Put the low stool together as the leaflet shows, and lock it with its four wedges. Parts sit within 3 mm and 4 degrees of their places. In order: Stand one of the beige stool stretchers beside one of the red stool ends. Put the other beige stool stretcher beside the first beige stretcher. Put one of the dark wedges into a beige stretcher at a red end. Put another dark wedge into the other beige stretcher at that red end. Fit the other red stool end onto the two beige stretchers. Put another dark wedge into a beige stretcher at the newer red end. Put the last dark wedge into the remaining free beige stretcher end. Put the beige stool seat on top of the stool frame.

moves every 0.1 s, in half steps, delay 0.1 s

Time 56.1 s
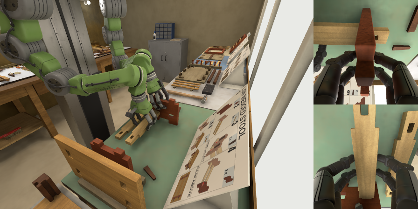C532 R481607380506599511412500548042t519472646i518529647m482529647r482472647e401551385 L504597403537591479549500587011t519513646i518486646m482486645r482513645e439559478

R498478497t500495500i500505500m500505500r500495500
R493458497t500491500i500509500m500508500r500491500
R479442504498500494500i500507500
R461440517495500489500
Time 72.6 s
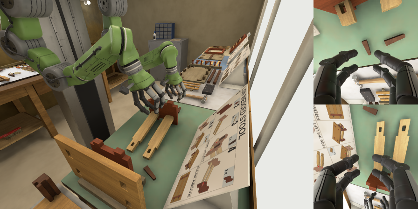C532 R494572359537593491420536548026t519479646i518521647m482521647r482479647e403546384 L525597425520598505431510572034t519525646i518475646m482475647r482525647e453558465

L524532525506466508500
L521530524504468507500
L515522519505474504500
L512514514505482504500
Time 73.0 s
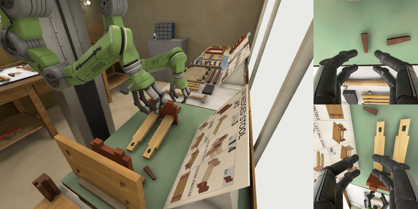C532 R494572359537593491420536548026t519479646i518521647m482521647r482479647e403546384 L530605431510599514413502549034t519525646i518475646m482475647r482525647e460558462

L504506507
L501500502500498500500
hold
hold
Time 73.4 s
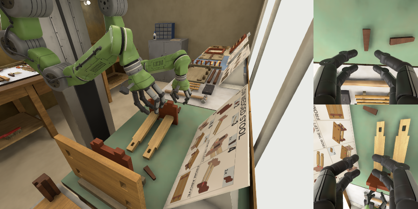C532 R494572360537593491420536548026t519479646i518521647m482521647r482479647e403546384 L532606433508598516410500544034t519525646i518475646m482475647r482525647e461558461

L498516504t500497500i500502500m500503500r500497500
L499532506t500496499i500505499m500506499r500494499
L500540507500498500500t500486496i500520494m500521493r500479493
L502538506t500499500i500501500m500502500r500498500
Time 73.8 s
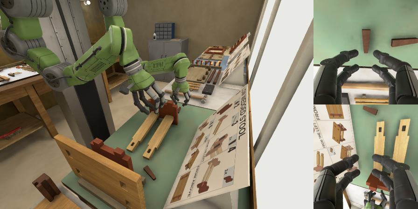C532 R494572360537593491420536548026t519479646i518521647m482521647r482479647e403546384 L532611433508598516410500544027t519521646i518479646m482480646r482520646e461559462

L502532506t500491498i500512496m500512496r500488496
L499524506t500505502i500492503m500491503r500509503
L499512503
L498502501
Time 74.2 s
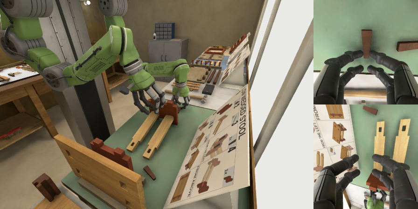C532 R494572360537593491420536548026t519479646i518521647m482521647r482479647e403546384 L532617434507598516410500543019t519518646i518483645m482483646r482517646e461560462

Lt500504501
Lt500503501i500496501
Lt500499501i500500501m500502500r500498500
Lt500496501i500503501m500505500r500495500
hold
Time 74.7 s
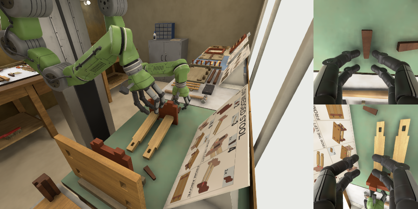C532 R494572360537593491420536548026t519479646i518521647m482521647r482479647e403546384 L532617434508598516410500543023t519519647i518481647m482481646r482519646e461560462

Lt500494500i500505500m500505500r500495500
Lt500494499i500506499m500505500r500495500
Lt500494499m500505500r500495500
Lt500494500i500505500m500505500r500495500
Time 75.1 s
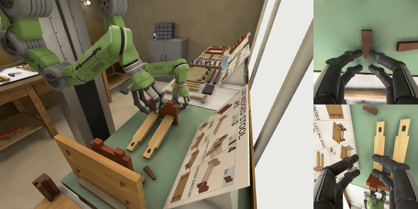C532 R493572359537593491420536548026t519479646i518521647m482521647r482479647e403546384 L532617434507598516410500543011t519513647i518486646m482487647r482513647e461560462

Lt499500500i500499500m500505500r500495500
Lt500501500m500505500r500495500
Lm500505500r500495500
Lt500497499i500504499m500503499r500497499
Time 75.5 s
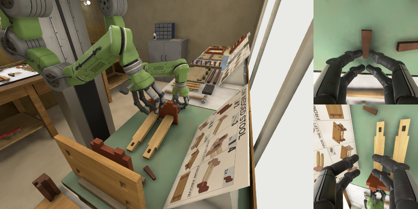C532 R494572359537593491420536548026t519479646i518521647m482521647r482479647e403546384 L532617434507598516410500543012t518513647i518486646m482492647r482508647e461560462

Lt500490496i500514495m500511494r500489494
Lt500484493i500522490m500520489r500480489
Lt500482492i500523488m500522487r500478487
L498498501
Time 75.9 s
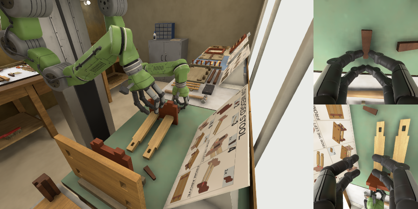C532 R494572360537593491420536548026t519479646i518521647m482521647r482479647e403546384 L532617434507598516410500543007t518511646i518488646m482495645r482505645e461560462

L499482498500502500500i500523489
L498462494497504502500t500484492
L501448494492512506500
R498500504499500498500 L505448497491522511500
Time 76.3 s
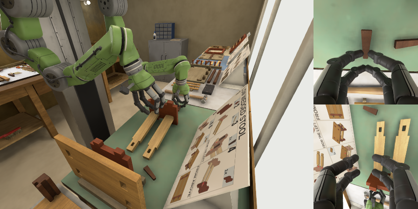C532 R494572359537593491420536548026t519479646i518521647m482521647r482479647e403546384 L532612433507599514411500546007t518511646i518488646m482495645r482505645e461560462

R506500516497496495500 L512452497488526515500
R517502532494490492500 L516460494487526516500
R527502552493484486500 L519462492487528516500
R534504566491480479500 L521462488486528514500
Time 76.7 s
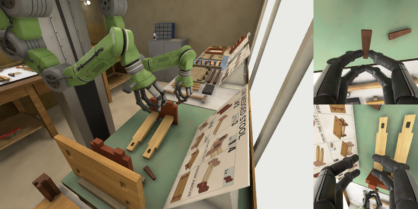C532 R497573366543590490420543541027t519479646i518521647m482521647r482479647e401548384 L535601432497600503424496564007t518511646i518488646m482495645r482505645e468555461

R538504571490478478500 L522458486486528514500
R538504575489476476500 L521458484487528516500
R537502577489474476500 L521460481487528516500
R538502578489474476500 L524460482487528516500
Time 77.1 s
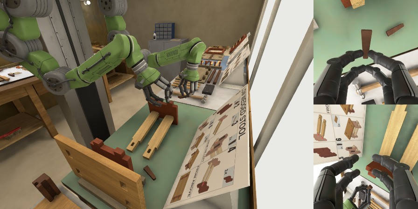C532 R506573382558581492422558524027t519479646i518521647m482521647r482479647e398551385 L540593428485599495439495579007t518511646i518488646m482495645r482505645e479547458

R537500577491476475500 L524458482486528514500
R535498578491476475500 L524458482486528514500
R532496577491474475500 L521460481486526514500
R530496578489474476500 L519464482487524513500
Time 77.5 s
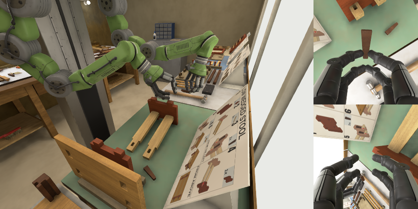C532 R515573398572569497431572505027t519479646i518521647m482521647r482479647e398554386 L545585424472595489457498590007t518511646i518488646m482495645r482505645e490536456

R528494578489476476500 L516472487489518509500
R528490578491476475500 L509478492493512504500
R530492574492476477500 L502486496497506502500
R533500564491478479500 L498494497
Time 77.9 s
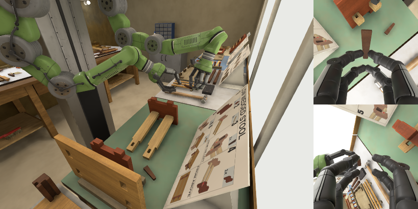C532 R522571415582557506444582488027t519479646i518521647m482521647r482479647e400556387 L548580421466593487466501594007t518511646i518488646m482495645r482505645e496529454

R539510544493486486500
R543518524497492492500
R538520511
R528518503
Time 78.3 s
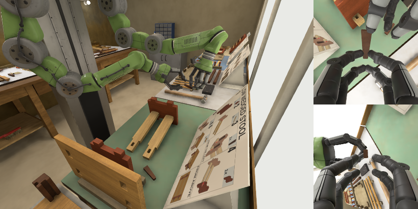C532 R531574422585551510451585482027t519479646i518521647m482521647r482479647e406557389 L548580421466593487466501594007t518511646i518488646m482495645r482505645e496529454

R514510500
hold
R497498499
hold
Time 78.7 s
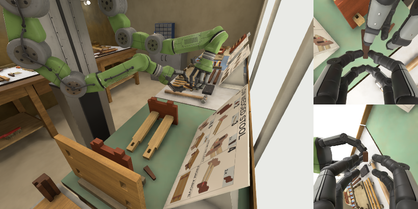C532 R533576422585551510451585482027t519479646i518521647m482521647r482479647e408557390 L548580421466593487466501594007t518511646i518488646m482495645r482505645e496529454

hold
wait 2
R498500497
hold
hold
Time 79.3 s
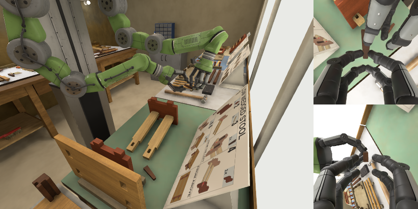C532 R533576422585551510451585482027t519479646i518521647m482521647r482479647e408557389 L548580421466593487466501594007t518511646i518488646m482495645r482505645e496529454

hold
R497498502t500504500i500495500m500495500r500505500
R497498502499500498500
Rt500504500i500495500m500495500r500505500
R497498499t500504500i500495500m500495500r500505500
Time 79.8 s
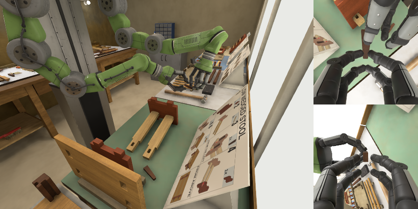C532 R533576422586551510452585481018t519483646i518517647m482517647r482483647e408557389 L548580421466593487466501594007t518511646i518488646m482495645r482505645e496529454

Rt499504500i500495500m500495500r500505500
Rt499504500i500495500m500495500r500505500
Rt500504500i500495500m500495500r500506500
Rt500504500i500495500m500495500r500506500
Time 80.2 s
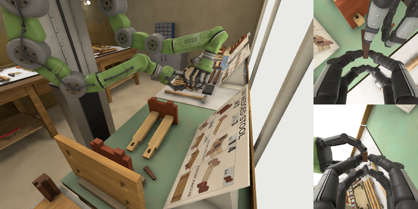C532 R533576422586551510452585481008t518487646i518512647m482511647r482489647e408557390 L548580421466593487466501594007t518511646i518488646m482495645r482505645e496529454

Rt500499500i500499500m500495500r500506500
Ri500500499m500495500r500505500
Rt500512495i500481491m500484492r500516492
Rt500525487i500465479m500469479r500531478
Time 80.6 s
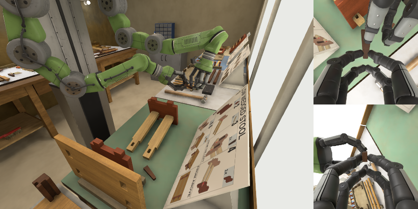C532 R533576422586551510452585481006t518488646i518510646m482506647r482495647e408557390 L548580421466593487466501594007t518511646i518488646m482495645r482505645e496529454

Rt500532480i500456467m500459466r500541465
Rm500461468r500540467
Ri500458468r500539468 Lt500488495i500518492m500516492r500484492
Lt500496499i500506498m500506498r500494498
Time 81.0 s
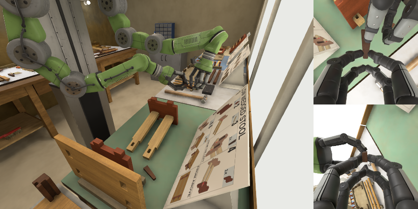C532 R533576422586551510452585481003t518490646i518509646m482505645r482496645e408557390 L548580421466593487466501594007t518511646i518488646m482495645r482505645e496529454

Lt500501500i500499500m500499500r500501500
Li500499500
Lt500501499i500499499m500499499r500501499
Lt500502500i500498500m500498500r500502500
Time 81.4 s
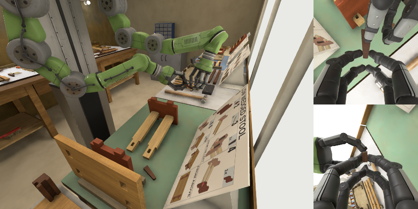C532 R533576422586551510452585481003t518490646i518509646m482505645r482496645e408557390 L548580421466593487466501594011t518513646i518486646m482493646r482507646e496529454

Lt500506500i500494500m500493500r500507500
Lt500509500i500491500m500488500r500512500
Lt500505500i500494501m500489501r500511501
Lt500502500i500498501
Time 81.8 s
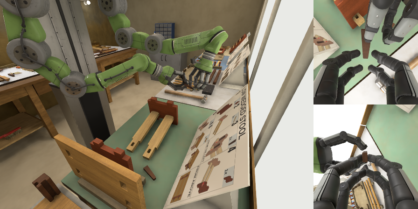C532 R533576422586551510452586481003t518490645i518509646m482505645r482496645e408557389 L548580421466593487466501594025t518520646i518479646m482484646r482515646e496529454

R494498499 L498494501
R486494497501504504500 L506478506i500501500r500502500
R478490493502508511500 L513462513501500494500m500499500
R479494490504512517500e501498502 L522456533501498483500e493472514
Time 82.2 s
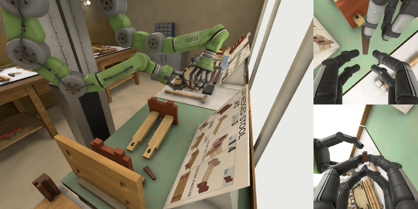C532 R531575421584554508448584483003t518490645i518509646m482505645r482496645e407557389 L550576423468594487466501594026t518521646i518479647m482480647r482521646e497526455

R482500488504516524500e509502503 L525462555501496473500e474488527
R487504487504520528500e519500507 L526470564502496467500e463504532
R488506486506522530500e523498509 L520476563504496463500e455516530
R491504487506522530500 L510478551503496462500e446528524
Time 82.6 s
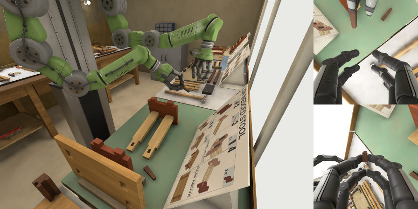C532 R528576418575566501434575493003t518490645i518509646m482505645r482496645e410556391 L555570434487598487465507593026t518521646i518479647m482479647r482521646e492525459

R490504485505520533500 L498480540502496463500e440538521
R487504484506520530500 L483480526502496463500
R487506484506520530500 L471480517504496463500
R487506484506522530500 L473480521503496465500
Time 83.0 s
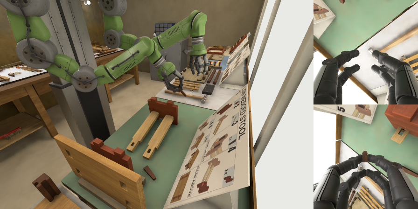C532 R525578415559581494420559507003t518490645i518509646m482505645r482496645e419553394 L555566441515598488465516592026t518521646i518479647m482479647r482521646e478533464

R490504485506522530500 L484478527502496467500
R490506485506520530500 L494484528502496474500
R490506485506520530500 L499490520503498483500
R490506485504520528500 L499496510502500492500
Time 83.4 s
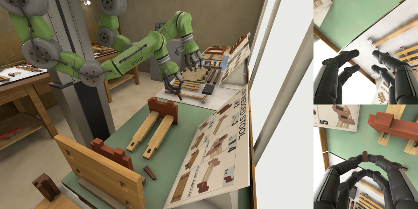C532 R523580412538592490411539522003t518490645i518509646m482505645r482496645e428548396 L553562447537593491467522592026t518521646i518479647m482479647r482521646e465540467

R489506483504520528500
R489508483506520530500
R487508484507520529500
R487512484506520527500
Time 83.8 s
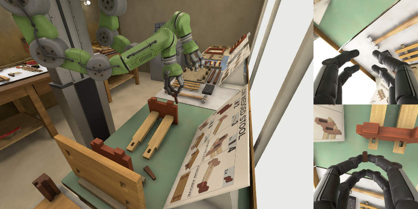C532 R520582408513599490409516539003t518490645i518509646m482505645r482496645e439540396 L553562448539592491467523592026t518521646i518479647m482479647r482521646e463541468

R487520484505518526500
R492530488504512517500
R494532492501506509500
R495520496
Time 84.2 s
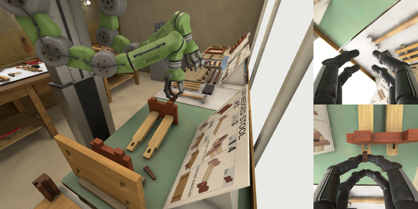C532 R518587406500600492412503547003t518490645i518509646m482505645r482496645e444538395 L553562448539592491467522592026t518521646i518479647m482479647r482521646e463541468

R496504498
hold
hold
hold
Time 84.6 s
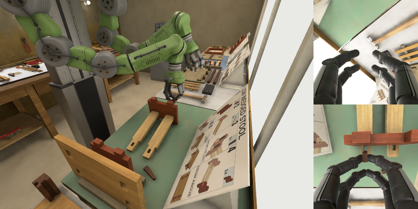C532 R518589406499600492412503548003t518490645i518509646m482505645r482496645e444539395 L553562448539592491467522592026t518521646i518479647m482479647r482521646e463541468

L497498499
hold
hold
L496496498
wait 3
R493504490504500499500
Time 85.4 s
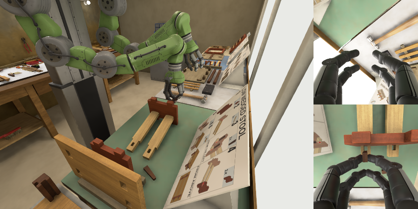C532 R518589406499600492412503548003t518490645i518509646m482505645r482496645e444539395 L553562448539592491467522592026t518521646i518479647m482479647r482521646e463541468

R491506482507500500500
R491506482506500501500
R493502490503500501500
R495504496
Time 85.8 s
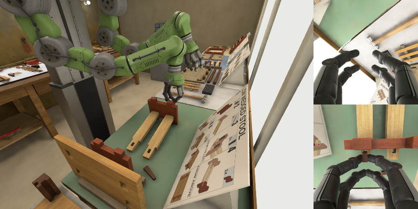C532 R517590403499600495412501548003t518490645i518509646m482505645r482496645e442540393 L553562448539592491467522592026t518521646i518479647m482479647r482521646e463541468

R498508501
R499512503
R499514503
hold
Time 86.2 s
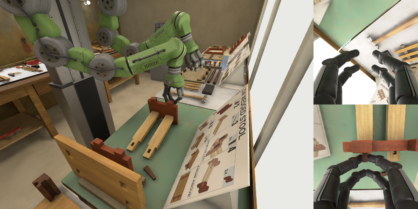C532 R517592403498600496412501548003t518490645i518509646m482505645r482496645e442540393 L553562448539592491467522592026t518521646i518479647m482479647r482521646e463541468

hold
hold
hold
R497514499
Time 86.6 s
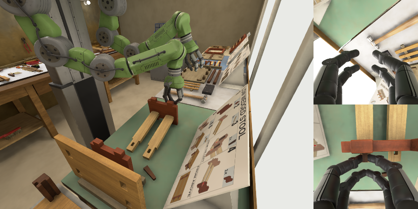C532 R517593403499600496412501548003t518490645i518509646m482505645r482496645e442541393 L553562448539592491467522592026t518521646i518479647m482479647r482521646e463541468

R498528501
R499530503
R501524502
R498520501
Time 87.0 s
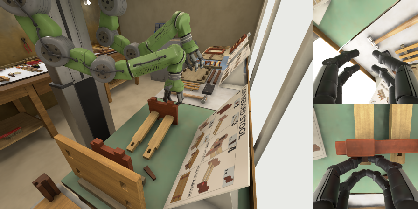C532 R517599404498600496412501548003t518490645i518509646m482505645r482496645e442542393 L553562448539592491467522592026t518521646i518479647m482479647r482521646e463541468

R498518501
R499516503
R498516501
R497516499
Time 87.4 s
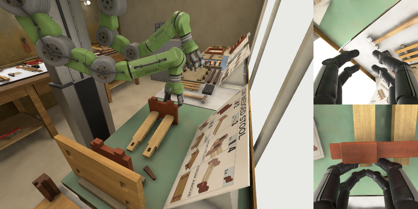C532 R518601405499600496412501548003t518490645i518509646m482505645r482496645e443543394 L553562448539592491467523592026t518521646i518479647m482479647r482521646e463541468

hold
R494508494
R494500494 L499500498
R494496494
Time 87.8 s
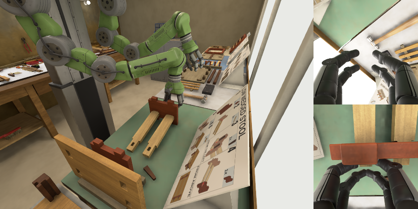C532 R518601404498600495412501548003t518490645i518509646m482505645r482496645e443543394 L553562448539592491467522592026t518521646i518479647m482479647r482521646e463541468

R495492496
hold
R497494499
hold
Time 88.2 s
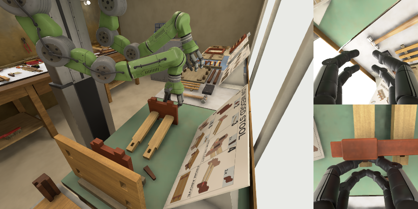C532 R517601404498600496412501548003t518490645i518509646m482505645r482496645e442543393 L553562448538592491467522592026t518521646i518479647m482479647r482521646e463541468

hold
hold
R497500499t500523488i500465478m500469479r500532478
Rt500508496i500487494m500488494r500512494
R497500499t500500499i500501500m500501500r500499500
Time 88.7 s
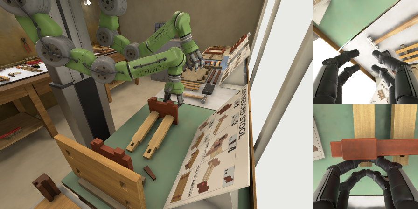C532 R518601404499600496412501548004t518489646i518509646m482506646r482496646e442543393 L553562448539592491467522592026t518521646i518479647m482479647r482521646e463541468

R497500499t500499500i500501500
Rt500499500i500501500m500501500r500499500
Rt500499500i500501500m500501500r500499500
R497500499t500495500i500506500m500506500r500494500
R497496499t500489500i500511500m500512500r500487500 L495500496
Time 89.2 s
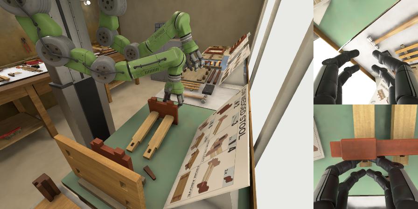C532 R517601404499600496412501548010t518486646i518512647m482508646r482493646e442543393 L553562448539592491467522592026t518521646i518479647m482479647r482521646e463541468

R497478499t500491500i500508500 L481506489500504500500
R499458498t500497500 L461516478500510500500
R506434494500500493500m500504500r500496500 L442528464501518502500
R511416488503500486500t500502501 L427540455502524503500
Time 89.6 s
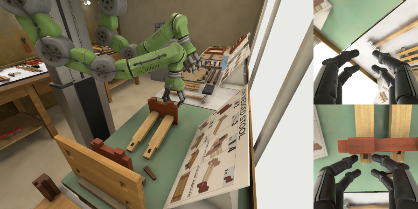C532 R518595404499600496412501548027t518478646i518521647m482519646r482481646e442542393 L548565444538592489472522593026t518521646i518479647m482479647r482521646e459542468

R516406480504500481500 L417546452504526502500
R517406474503498479500 L415548456505528504500
R509410470502498474500 L416554464506528508500
R497420466503500469500 L417562473506528513500
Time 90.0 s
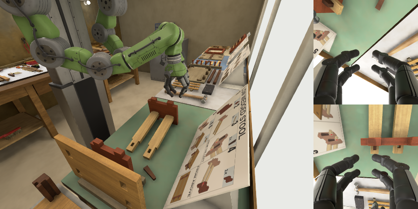C532 R522575400515599498413514547026t518479647i518521647m482521646r482479646e441539392 L531575435533593486490518598026t518521646i518479647m482479647r482521646e446547471

R470450462503500469500 L420566484510530515500
R448478462503498472500 L420568496511530517500
R447500471503498479500 L425570507513528520500
R459508482503500486500 L432570517516526521500
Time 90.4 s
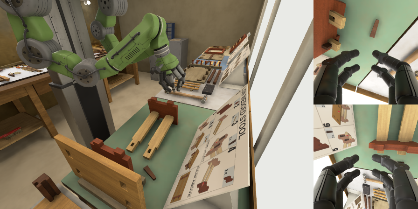C532 R516566392536593501418531547026t518479647i518521647m482521646r482479646e428544388 L514590432519597487510511599026t518521646i518479647m482479647r482521646e437548475

R480508492 L442568522516524521500
R493504497 L449564524516520521500
L462548523513516516500
L473532518509512511500
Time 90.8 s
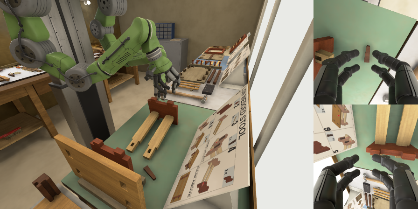C532 R512567390540592502419534548026t518479647i518521647m482521646r482479646e420548386 L501605438502600498527501596026t518521646i518479647m482479647r482521646e433548478

L484516508
hold
hold
hold
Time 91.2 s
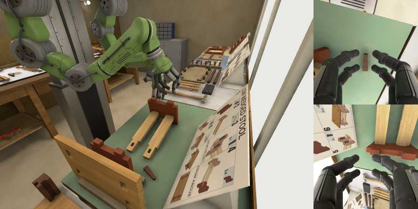C532 R512567390540592502419534548026t518479647i518521647m482521646r482479646e420548386 L499607439500600500529500596026t518521646i518479647m482479647r482521646e433549478

hold
hold
L500500500
hold
hold
